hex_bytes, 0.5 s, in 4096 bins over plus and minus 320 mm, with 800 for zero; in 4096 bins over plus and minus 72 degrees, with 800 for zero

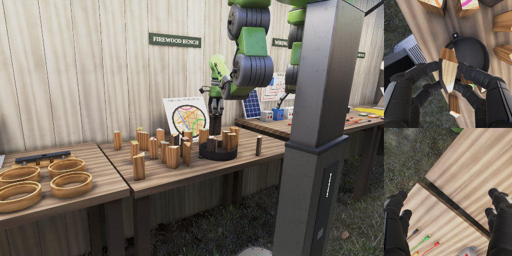R 623 233 1495, 0 100 -1, -97 0 22, 126, tips 18 -74 147, 18 74 147, -18 74 147, -18 -74 147. L 125 236 1223, -1 100 0, -18 -1 98, 24, tips 19 20 146, 18 -21 146, -18 -15 146, -18 14 146. Base. Camera 484, 1 25 97, 100 -2 0

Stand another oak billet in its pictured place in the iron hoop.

8008008008008008000008008008008008008008008008008008008006FC7CE83D8027FE959ECC800800800800800800800800800800800800800800800
